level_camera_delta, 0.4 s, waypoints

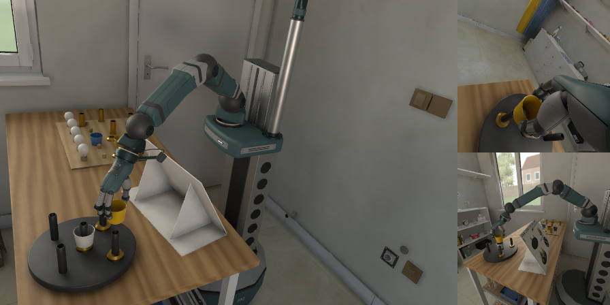R -230 604 780, 0 100 1, -44 1 -90, 47, tips 15 14 124, 22 76 126, 4 76 126. Base. Camera 796, 6 44 89, 99 -14 0

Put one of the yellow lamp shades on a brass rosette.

R503503490499499500485t501517498i499489498m500494499 B500500500
